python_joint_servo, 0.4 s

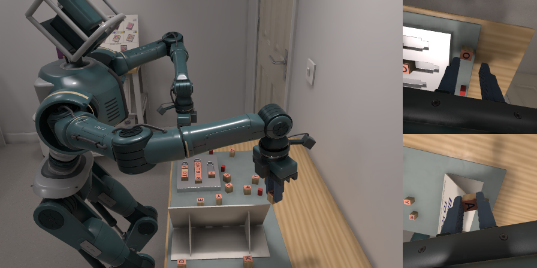R joints 104 51 -98 61 -80 91 -14, 571 -405 193, 8 8 -99, 41 -91 -4, 21. L joints 102 32 -109 121 -88 74 -97, 353 92 77, 0 0 -100, 8 100 0, 31. Torso joints 342. Base. Camera 373 -1108 751, 3 88 -48, 100 -5 -3
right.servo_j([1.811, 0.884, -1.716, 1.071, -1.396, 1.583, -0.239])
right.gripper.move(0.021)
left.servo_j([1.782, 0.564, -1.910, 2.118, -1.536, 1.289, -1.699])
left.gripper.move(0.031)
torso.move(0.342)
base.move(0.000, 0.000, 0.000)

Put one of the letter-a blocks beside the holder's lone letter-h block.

right.servo_j([1.812, 0.886, -1.668, 1.466, -1.374, 1.580, -0.186])
right.gripper.move(0.000)
left.servo_j([1.759, 0.535, -1.919, 2.104, -1.563, 1.271, -1.677])
torso.move(0.343)
